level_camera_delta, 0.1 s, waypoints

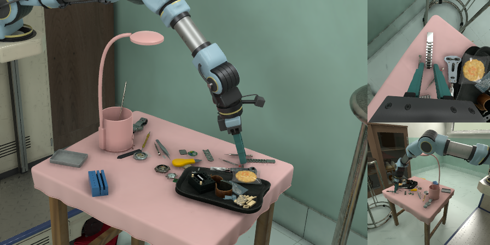R 198 809 1395, 30 95 -1, -5 1 -100, 25. Camera 825, 2 45 89, 100 -4 0

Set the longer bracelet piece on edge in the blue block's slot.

R506501500500501500500
